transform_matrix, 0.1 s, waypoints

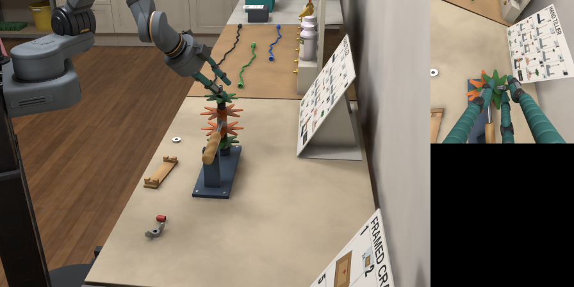R 542 -162 223, 66 17 -73, 71 17 68, 36. Base. Camera 43 -1511 792, 29 84 -46, 94 -35 -4
matrix: -0.238 0.712 0.661 0.542 0.971 0.172 0.165 -0.162 0.004 0.681 -0.732 0.223; gripper: 0.036
base: 0.000 0.000 0.000

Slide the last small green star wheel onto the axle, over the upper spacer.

matrix: -0.233 0.712 0.663 0.541 0.973 0.166 0.163 -0.162 0.005 0.683 -0.731 0.219; gripper: 0.052
